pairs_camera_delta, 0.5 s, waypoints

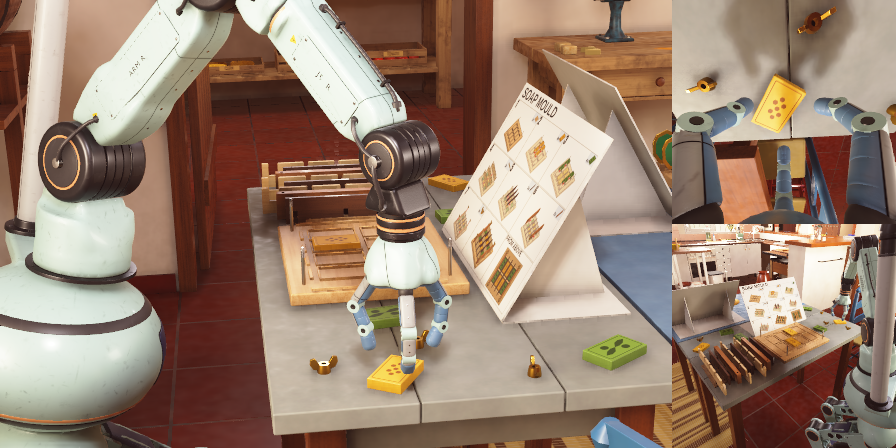R 86 155 1360, 4 95 31, 89 11 -44, 77, tips 0 -47 147, 40 23 146, -40 23 147. Base. Camera 622, -3 -95 -31

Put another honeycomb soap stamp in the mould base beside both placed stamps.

position x=+1 y=+26 z=+9 grip=-1 thumb thumb_x=+0 thumb_y=+0 thumb_z=+0 index index_x=+0 index_y=+0 index_z=+0 middle middle_x=+0 middle_y=+0 middle_z=+0
